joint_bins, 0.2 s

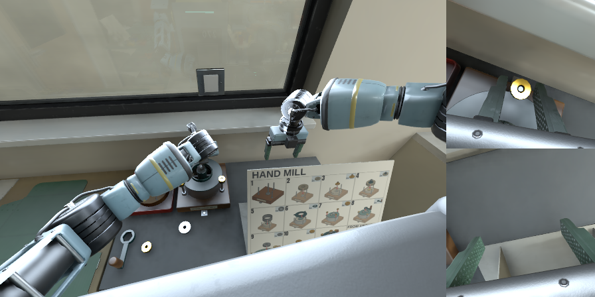R joints 110 48 -119 91 -84 70 -133, 490 -319 963, -1 -1 -100, -11 -99 1, 98. L joints 67 -1 -68 68 19 -77 65, 595 -31 920, 60 1 -80, 4 -100 1, 34. Torso joints 509. Base. Head -12 45. Camera 104 -17 1436, 69 -15 -71, -21 -98 0

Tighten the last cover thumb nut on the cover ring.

128 128 128 128 128 128 129 228 129 118 130 117 119 116 146 79 128 128 128 128 128 128
